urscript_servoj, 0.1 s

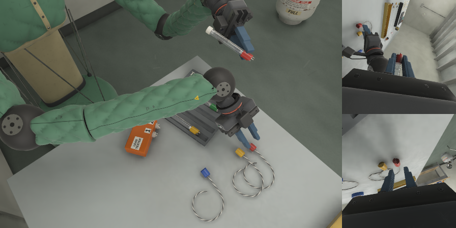R joints 74 0 -77 65 36 -72 74, 997 247 48, 65 10 -76, 6 98 17, 27. L joints 29 27 1 116 -134 61 96, 861 327 249, 90 -40 -16, 22 10 97, 17. Torso joints 590. Camera 1091 -120 746, -39 32 -86, 68 73 -4
servoj([1.2967, -0.0046, -1.3360, 1.1403, 0.6196, -1.2492, 1.2909]) # right
rq_move(193) # right
servoj([0.5096, 0.4661, 0.0111, 2.0245, -2.3437, 1.0564, 1.6692]) # left
rq_move(215) # left
set_torso([0.590])

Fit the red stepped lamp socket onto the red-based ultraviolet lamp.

servoj([1.2871, -0.0150, -1.3476, 1.1075, 0.6135, -1.2194, 1.2900]) # right
rq_move(255) # left
